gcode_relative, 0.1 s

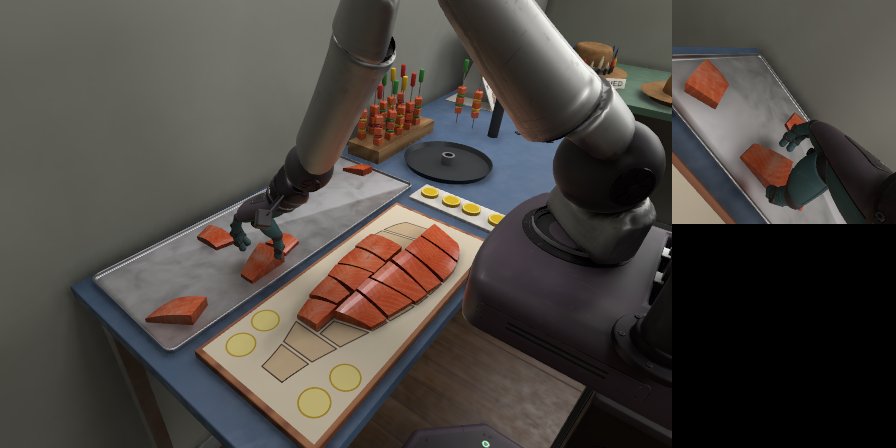R 539 156 50, 3 -12 -99, 97 25 0, 59, tips 15 10 124, 24 84 125, 7 84 125, -10 40 66, -21 39 60. Base. Camera 21 580 571, 51 -64 -57, -77 -63 2

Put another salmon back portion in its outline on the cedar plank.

G91 G1 X0.4 Y0.2 Z-7.1 A0.0 B0.0 C0.0 S59.3
